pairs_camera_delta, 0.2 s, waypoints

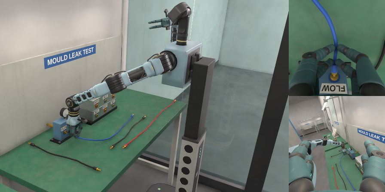R 91 -494 1961, -66 31 -68, -73 -8 68, 112, tips 19 -66 131, 19 66 131, -19 66 131, -19 -66 131. L -418 232 1703, -8 92 39, -43 32 -85, 2, tips 19 7 132, 19 -11 132, -19 -15 132, -19 4 130. Base. Camera 948, 7 -92 -38

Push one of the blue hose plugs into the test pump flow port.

R: position x=-1 y=+0 z=+1 | L: position x=-9 y=-3 z=+5 rotation rx=+0.1 ry=+0.0 rz=+0.1 grip=-2 thumb thumb_x=+0 thumb_y=-35 thumb_z=-27 index index_x=+0 index_y=+48 index_z=-45 middle middle_x=+0 middle_y=+47 middle_z=-40 ring ring_x=+0 ring_y=-42 ring_z=-42 | base forward=+0 left=+0 turn_left=+0.0
